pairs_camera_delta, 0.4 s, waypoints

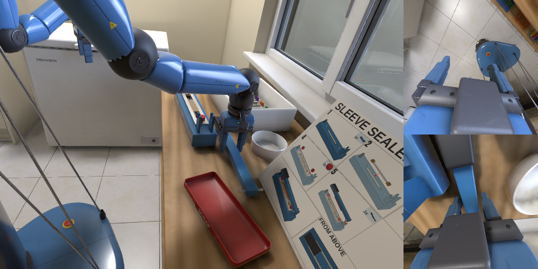R 95 41 778, -11 83 54, 98 -1 22, 50. L -482 -327 994, -12 83 54, 55 51 -66, 94. Base. Camera 1255, 11 -83 -54

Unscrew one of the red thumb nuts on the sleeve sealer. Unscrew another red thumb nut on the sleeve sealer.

R: position x=+0 y=-55 z=-30 rotation rx=-1.3 ry=+10.1 rz=+6.5 grip=-16 | L: position x=+71 y=+17 z=-1 rotation rx=-2.9 ry=+21.8 rz=+14.2 grip=-40 | base forward=+0 left=+0 turn_left=+0.0
